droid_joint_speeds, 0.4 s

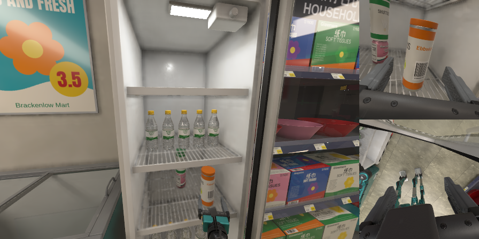R joints 133 36 -116 80 -57 98 -142, 483 -226 445, 0 0 -100, 0 -100 0, 94. L joints 28 15 -52 72 -64 -70 -79, 610 212 123, 88 48 4, 48 -88 0, 94. Torso joints 261. Camera 117 53 599, 81 56 -17, 57 -82 0

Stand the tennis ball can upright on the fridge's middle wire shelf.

done
